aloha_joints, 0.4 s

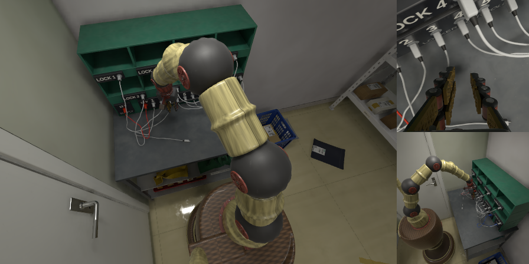R joints -17 23 30 83 -12 36 50, 664 159 917, 17 -8 -98, -40 -92 1, 25. Torso joints 223. Base. Camera 44 176 1697, 48 -13 -87, -26 -97 0
[-0.298, 0.395, 0.532, 1.446, -0.217, 0.633, 0.874, 0.19, 0.223, 0.000, 0.000, 0.000]

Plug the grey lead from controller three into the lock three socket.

[-0.340, 0.300, 0.591, 1.527, -0.286, 0.710, 1.581, 0.19, 0.223, 0.000, 0.000, 0.000]
